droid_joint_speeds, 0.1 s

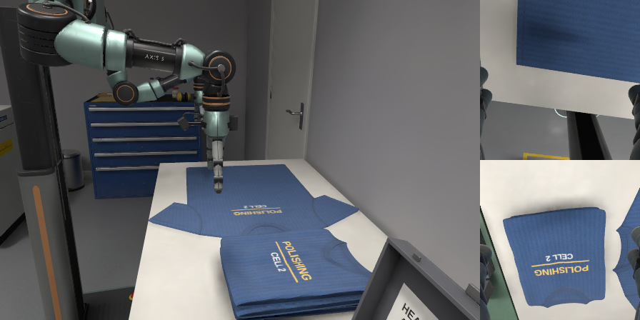R joints -9 73 91 73 -82 -80, 399 -570 288, 0 0 -100, 15 99 0, 126, tips 0 -75 146, 12 74 147, -12 74 147. L joints 15 -9 99 -10 -114 88, 483 187 242, 0 0 -100, 0 -100 0, 126, tips 0 75 145, 12 -74 147, -12 -74 147. Torso joints 927. Base. Camera 252 -1296 559, 25 92 -31, 97 -26 2

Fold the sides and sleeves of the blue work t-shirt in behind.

[-0.01, -0.03, -0.02, -0.02, 0.01, -0.02, 0.00, 0.000, 0.000, 0.000, 0.000, 0.000, 0.000, 0.000, 0.000, 0.000, -0.01, 0.00, -0.04, 0.01, 0.05, 0.01, 0.00, 0.000, 0.000, 0.000, 0.000, 0.000, 0.000, 0.000, 0.000, 0.000, -0.098, 0.000, 0.000, 0.00]
